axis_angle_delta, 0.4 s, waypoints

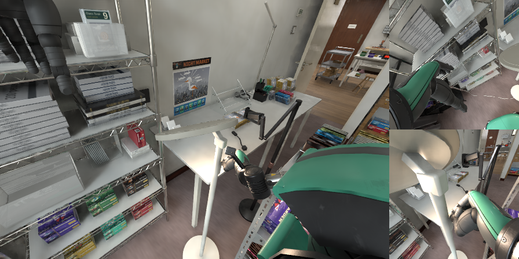R 358 -458 910, 69 6 -73, 24 -96 15, 0, tips 21 44 80, 18 47 124, 6 44 74, -10 40 66, -22 39 60. L 425 -72 1291, 0 0 -100, -100 0 0, 96, tips 15 12 123, 21 -106 124, 4 -106 125, -13 -107 122, -28 -104 102. Camera 99 -59 1374, 61 -56 -57, -65 -75 5

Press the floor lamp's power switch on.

right position: 0.0 0.7 0.3; rotation: 0.32 0.32 0.89 0.1; thumb: 0.1 0.1 0.0; index: -0.1 0.2 0.0; middle: 0.0 0.0 0.0; ring: 0.0 0.0 0.0; little: 0.0 0.0 0.0
left position: 0.0 0.0 0.0
